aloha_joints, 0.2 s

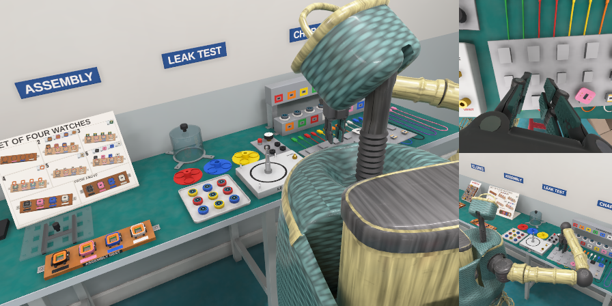R joints 97 55 96 115 98 99 -118, 663 -230 860, 1 -1 -100, -2 -100 1, 27. Torso joints 420. Base. Camera -400 287 1459, 87 -9 -49, -16 -98 -11
[1.694, 0.952, 1.674, 2.000, 1.706, 1.725, -2.062, 0.24, 0.420, 0.000, 0.000, 0.000]

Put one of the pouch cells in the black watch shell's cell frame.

[1.695, 0.948, 1.673, 1.998, 1.705, 1.727, -2.060, 0.24, 0.420, 0.000, 0.000, -0.021]
